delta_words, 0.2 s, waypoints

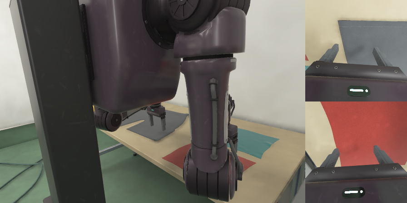R 250 382 653, 6 100 4, -64 0 77, 92. L 8 393 989, 6 100 5, -64 0 77, 93. Base. Camera 455, -1 24 97, 100 5 0

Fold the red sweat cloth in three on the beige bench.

R left 5 down 5 near 10 tipaway 2 tipright 2 close 3 L right 7 near 28 tipaway 1 tipright 2 close 3 B500500500
